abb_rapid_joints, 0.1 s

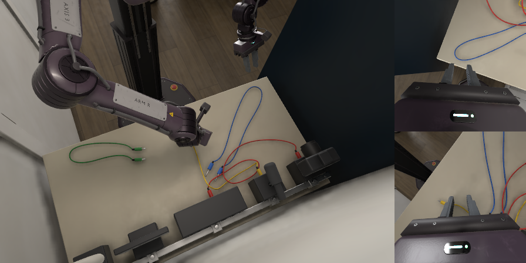R joints 84 32 -126 84 -38 23 30, 444 -99 89, -21 41 -89, 89 45 0, 30. L joints 19 73 -73 126 -9 -53 92, 366 236 105, 50 0 -86, 0 -100 0, 30. Torso joints 927. Base. Camera 685 -377 975, -25 29 -92, 62 78 8
T_ROB_R: MoveAbsJ [84.0,31.7,-125.7,84.2,-37.6,22.9,29.6], vmax, fine, tool0;
T_ROB_R: g_MoveTo 30.5;
T_ROB_L: MoveAbsJ [18.9,73.2,-72.6,126.2,-8.6,-52.8,91.9], vmax, fine, tool0;
T_ROB_L: g_MoveTo 30.0;
Set_torso [927.2];
Set_base [0.0,0.0,0.0];

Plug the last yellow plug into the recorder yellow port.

T_ROB_R: MoveAbsJ [84.0,30.1,-125.8,82.2,-41.5,26.3,20.4], vmax, fine, tool0;
T_ROB_L: MoveAbsJ [19.0,73.3,-72.4,126.5,-9.0,-52.9,92.2], vmax, fine, tool0;
Set_torso [925.7];
Set_base [0.0,0.2,0.0];
